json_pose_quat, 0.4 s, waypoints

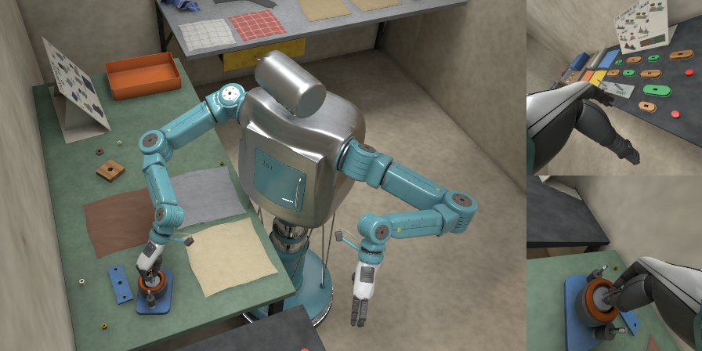R 592 -162 103, 2 -1 -100, 99 -13 2, 0, tips 15 40 124, 16 59 125, 7 45 62. L 400 430 282, 0 0 -100, -88 -47 0, 96, tips 15 12 123, 21 -106 124, 4 -106 125. Base. Camera 1127 581 1512, -57 -37 -73, -57 82 3
{"right": {"position": [0.592, -0.162, 0.103], "rotation": [0.010, 0.753, 0.658, 0.006], "gripper": 0.000, "thumb": [0.015, 0.040, 0.124], "index": [0.016, 0.059, 0.125], "middle": [0.007, 0.045, 0.062]}, "left": {"position": [0.400, 0.430, 0.282], "rotation": [0.001, -0.857, 0.516, -0.001], "gripper": 0.096, "thumb": [0.015, 0.012, 0.123], "index": [0.021, -0.106, 0.124], "middle": [0.004, -0.106, 0.125]}, "base": [0.000, 0.000, 0.000]}

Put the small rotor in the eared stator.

{"right": {"position": [0.593, -0.162, 0.097], "rotation": [0.011, 0.753, 0.658, 0.007], "thumb": [0.019, 0.069, 0.110], "index": [0.022, 0.031, 0.111]}, "left": {"rotation": [0.000, -0.853, 0.521, 0.000]}}
